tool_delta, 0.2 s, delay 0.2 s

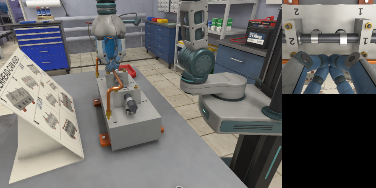R -106 190 591, -1 100 -1, -46 -1 -89, 4, tips 0 -11 158, 11 0 159, 0 12 159, -12 0 158. Base. Camera 413, -1 47 88, 100 3 0

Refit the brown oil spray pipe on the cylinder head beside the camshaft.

R508492500501500500496t500536473i453500454m500451455r548500456 B500500500
